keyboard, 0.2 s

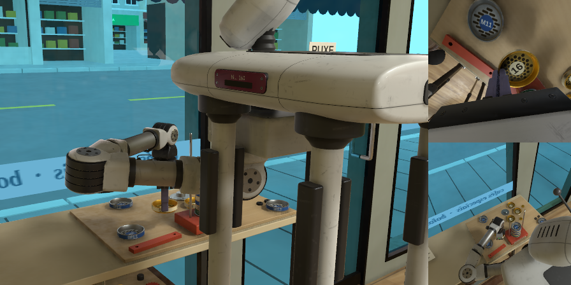R -143 483 1302, -1 100 0, -11 0 99, 3. Base. Camera 583, 0 21 98, 100 -1 0

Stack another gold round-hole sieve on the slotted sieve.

> d11 r42 w7 q2 x3
